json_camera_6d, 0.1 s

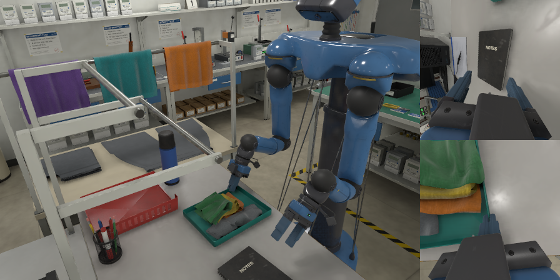R 97 217 1374, -33 93 17, -58 -34 74, 3. L 233 313 962, -57 82 0, 64 44 63, 80. Base. Camera 834, -5 -89 -45
{"right": {"position": [0.097, 0.217, 1.374], "rotation": [-0.747, -0.152, -0.647, -0.576, -0.340, 0.744], "gripper": 0.003}, "left": {"position": [0.233, 0.313, 0.962], "rotation": [-0.520, -0.357, 0.776, 0.639, 0.440, 0.631], "gripper": 0.080}, "base": [0.000, 0.000, 0.000]}

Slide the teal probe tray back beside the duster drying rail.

{"right": {"position": [0.084, 0.224, 1.361], "rotation": [-0.739, -0.157, -0.655, -0.583, -0.338, 0.739], "gripper": 0.000}, "left": {"position": [0.233, 0.313, 0.962], "rotation": [-0.520, -0.358, 0.776, 0.640, 0.439, 0.631], "gripper": 0.080}, "base": [0.000, 0.000, 0.000]}
